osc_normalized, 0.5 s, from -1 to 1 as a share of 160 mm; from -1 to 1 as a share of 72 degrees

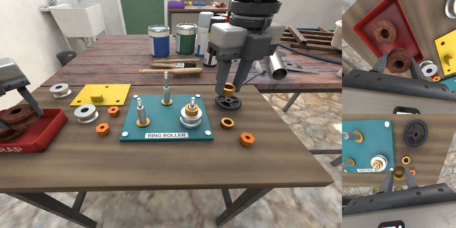R 394 -129 929, 0 0 -100, 21 -98 0, 31. L 362 356 867, 0 0 -100, 73 -68 0, 56. Base. Head 0 43. Camera 123 0 1099, 73 0 -68, 0 -100 0

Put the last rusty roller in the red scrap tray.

[0.000, 0.000, 0.000, 0.000, 0.000, 0.000, 1.00, 0.001, -0.006, -0.084, 0.000, 0.000, 0.000, 0.17, 0.000, 0.000, 0.000, 0.000, 0.000]
